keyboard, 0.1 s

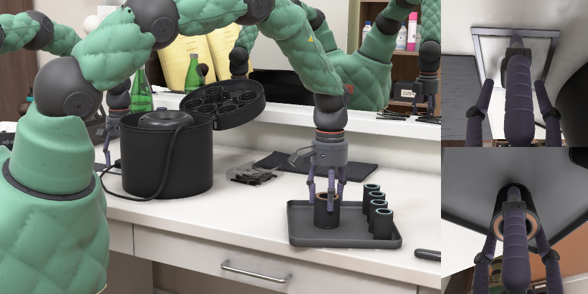R 244 489 1376, 0 100 0, 87 0 -49, 59. L -303 529 1845, 0 100 0, 100 0 2, 68. Camera 551, 0 25 97, 100 1 0

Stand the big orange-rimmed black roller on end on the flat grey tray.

R> f1 w1 z40 L> r1 x40
